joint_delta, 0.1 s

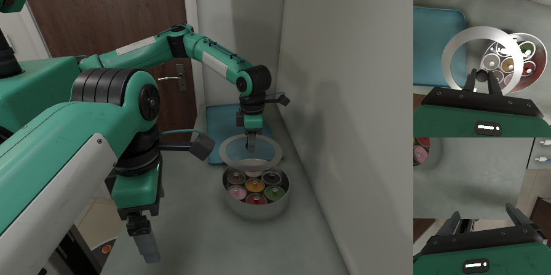R joints 107 71 -85 136 -70 101 -113, 376 -296 1077, 0 0 -100, 0 -100 0, 110. L joints 103 15 -106 83 104 -80 54, 629 16 973, 0 1 -100, -20 -98 -1, 27. Torso joints 605. Base. Camera 455 -540 1376, 6 84 -54, 99 -12 -8

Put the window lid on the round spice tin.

R499500500501499499501500 L493439508462504500524474 T501 B500500500
